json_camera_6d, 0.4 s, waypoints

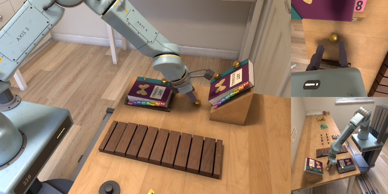R 166 1 827, 53 61 59, -2 70 -72, 42. Base. Camera 611, -6 -75 -66
{"arm": {"position": [0.166, 0.001, 0.827], "rotation": [0.847, -0.371, -0.382, -0.017, 0.698, -0.715], "gripper": 0.042}, "base": [0.000, 0.000, 0.000]}

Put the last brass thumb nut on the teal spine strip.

{"arm": {"position": [0.186, 0.023, 0.855], "rotation": [0.831, -0.441, -0.338, 0.054, 0.669, -0.741], "gripper": 0.042}, "base": [0.000, 0.000, 0.000]}
